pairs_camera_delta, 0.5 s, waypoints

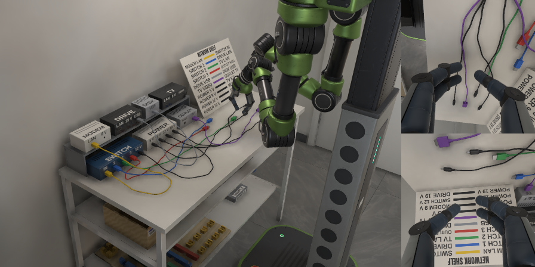R 228 -270 2006, -39 63 68, -58 41 -71, 25, tips 0 -21 146, 12 20 146, -12 21 147. L 177 -110 1850, 1 81 58, -87 -28 40, 19, tips 0 19 146, 12 -18 147, -12 -18 146. Base. Camera 1764, 3 -86 -51

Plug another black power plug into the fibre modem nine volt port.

R: position x=+0 y=+0 z=+0 grip=+1 thumb thumb_x=+0 thumb_y=+0 thumb_z=+0 index index_x=+0 index_y=+0 index_z=+0 middle middle_x=+0 middle_y=+0 middle_z=+0 | L: position x=+28 y=-5 z=+16 rotation rx=-0.2 ry=+3.3 rz=+1.9 thumb thumb_x=+0 thumb_y=+0 thumb_z=+0 index index_x=+0 index_y=+0 index_z=+0 middle middle_x=+0 middle_y=+0 middle_z=+0
